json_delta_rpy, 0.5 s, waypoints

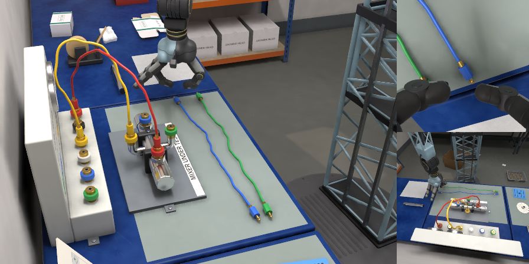R 529 -264 846, -3 -8 -100, 85 -53 2, 28, tips 0 -27 158, 30 125 157, 0 25 160, -30 122 159. Base. Camera 998 957 1574, -33 -75 -57, -91 40 0

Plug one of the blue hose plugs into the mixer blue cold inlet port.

{"arm": {"position": {"x": 5.2, "y": -3.7, "z": -22.8}, "rotation": {"roll": -5.6, "pitch": 3.6, "yaw": 26.2}, "thumb": {"thumb_x": 0.0, "thumb_y": -0.4, "thumb_z": -0.1}, "middle": {"middle_x": 0.0, "middle_y": 0.2, "middle_z": 0.1}, "ring": {"ring_x": 0.0, "ring_y": 3.9, "ring_z": -3.9}}, "base": {"forward": -0.1, "left": 0.0, "turn_left": 0.0}}
